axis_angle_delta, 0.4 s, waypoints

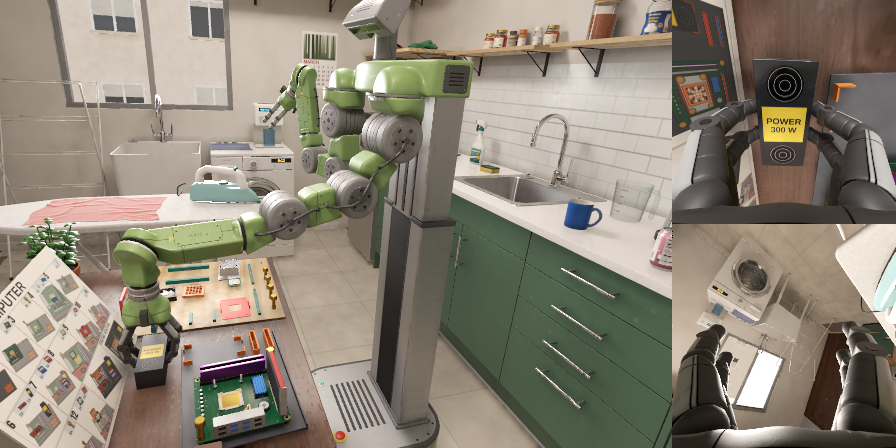R 221 -632 1230, 24 -75 -62, 74 56 -39, 126, tips 18 -74 147, 18 74 147, -18 74 147, -18 -74 147. L 651 274 787, 0 0 -100, -100 -1 0, 49, tips 18 32 146, 18 -33 146, -18 -33 146, -18 32 146. Base. Camera 491 1096 1381, -28 -90 -34, -96 28 4

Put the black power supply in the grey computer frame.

right position: 0.0 0.0 0.0; thumb: 0.0 0.0 0.0; index: 0.0 0.0 0.0; middle: 0.0 0.0 0.0; ring: 0.0 0.0 0.0
left position: -1.7 -0.1 4.8; rotation: 0.01 0.00 1.00 12.6; gripper: 3.4; thumb: 0.0 -3.6 -1.4; index: 0.0 5.0 -2.5; middle: 0.0 5.0 -2.5; ring: 0.0 -4.9 -2.5
base: 0.0 0.0 0.0
